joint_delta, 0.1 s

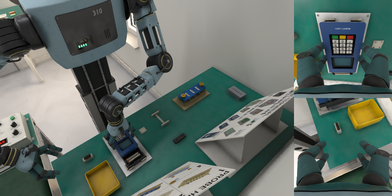R joints -54 39 28 111 94 -65 -2, 253 -342 75, 26 62 -74, 92 -39 0, 78, tips 19 -47 131, 19 47 131, -19 47 131, -19 -47 131. L joints 33 3 -76 90 32 -95 -14, 310 -72 51, 0 0 -100, 1 100 0, 79, tips 19 47 131, 19 -48 131, -19 -48 131, -19 47 131. Torso joints 861. Base. Camera 726 -189 741, -57 37 -73, 60 80 -6

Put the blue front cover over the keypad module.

R500500500500500500500501t500500500i500500500m500500500r500500500 L497500497488496512497485t500491500i500515500m500515500r500487500 B500500500
